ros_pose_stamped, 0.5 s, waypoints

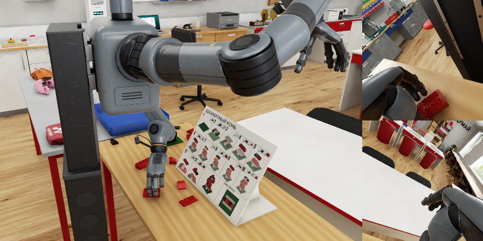R 553 -243 533, 1 0 -100, 100 0 1, 96, tips 17 -13 122, 29 106 123, 6 107 125, -18 107 121. L 129 19 30, 0 -1 -100, 31 95 -1, 43, tips 17 -16 124, 26 -75 124, 6 -76 124, -13 -40 67. Base. Camera -75 -977 760, 27 87 -40, 96 -30 0
right_pose: {position: {x: 0.5529, y: -0.2428, z: 0.5335}, orientation: {x: 0.706, y: 0.708, z: 0.003, w: 0.003}}
right_gripper: {position: 0.0960}
right_thumb: {thumb_x: 0.0169, thumb_y: -0.0127, thumb_z: 0.1219}
right_index: {index_x: 0.0291, index_y: 0.1060, index_z: 0.1235}
right_middle: {middle_x: 0.0056, middle_y: 0.1070, middle_z: 0.1246}
right_ring: {ring_x: -0.0180, ring_y: 0.1068, ring_z: 0.1211}
left_pose: {position: {x: 0.1287, y: 0.0190, z: 0.0299}, orientation: {x: -0.159, y: -0.987, z: 0.003, w: 0.001}}
left_gripper: {position: 0.0431}
left_thumb: {thumb_x: 0.0171, thumb_y: -0.0159, thumb_z: 0.1236}
left_index: {index_x: 0.0261, index_y: -0.0752, index_z: 0.1244}
left_middle: {middle_x: 0.0056, middle_y: -0.0758, middle_z: 0.1244}
left_ring: {ring_x: -0.0131, ring_y: -0.0401, ring_z: 0.0666}
base: {forward: 0.0000, left: 0.0000, turn_left: 0.000}

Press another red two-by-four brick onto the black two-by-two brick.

right_pose: {position: {x: 0.5530, y: -0.2429, z: 0.5331}, orientation: {x: 0.706, y: 0.708, z: 0.003, w: 0.003}}
left_pose: {position: {x: 0.1278, y: 0.0190, z: 0.0221}, orientation: {x: -0.158, y: -0.987, z: 0.004, w: 0.000}}
left_gripper: {position: 0.0280}
left_thumb: {thumb_x: 0.0172, thumb_y: -0.0234, thumb_z: 0.1236}
left_index: {index_x: 0.0258, index_y: -0.0677, index_z: 0.1244}
left_middle: {middle_x: 0.0056, middle_y: -0.0662, middle_z: 0.1244}
left_ring: {ring_x: -0.0132, ring_y: -0.0401, ring_z: 0.0667}
